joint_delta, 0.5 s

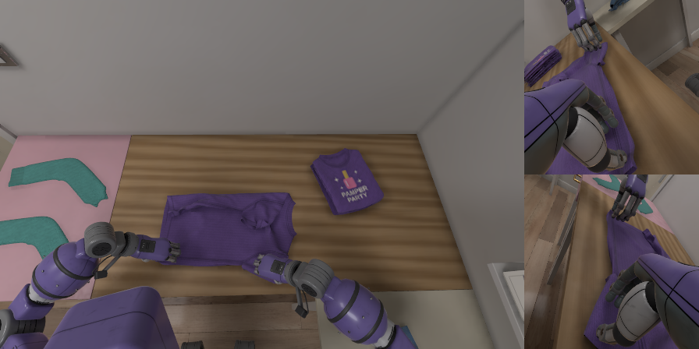R joints 73 80 -38 135 96 -59 -18, 387 -191 40, 0 1 -100, 41 91 1, 33, tips 15 23 125, 21 71 125, 4 71 125, -13 72 122. L joints 89 57 -48 116 101 -77 -39, 440 139 37, 0 -2 -100, 0 100 -2, 33, tips 15 -23 124, 21 -71 126, 4 -71 126, -13 -71 122. Torso joints 283. Base. Camera 296 -143 903, 46 -3 -89, -2 -100 3

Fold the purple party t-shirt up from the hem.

R483491487497474515499501t500500500i500499500m500500500r500500500 L484494492499483514495499t500500500i500500500m500500500r500500500
